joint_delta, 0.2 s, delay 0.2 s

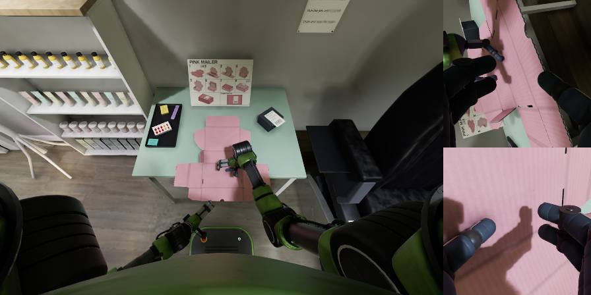R joints -18 6 79 -2 -86 -70, 479 -8 36, 2 61 -79, 2 79 61, 40, tips 0 -30 145, 12 28 147, -12 28 147. L joints -51 -42 108 -18 -42 15, 268 66 56, 70 -58 -41, -18 41 -90, 40, tips 0 29 145, 12 -28 146, -12 -28 146. Torso joints 747. Base. Head 0 60. Camera 95 3 936, 50 0 -87, 0 -100 0

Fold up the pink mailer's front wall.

R502499486502514500527t500473501i500500500m500500500 L706551347801689156501t500499500i500499500m500500500 B500500500
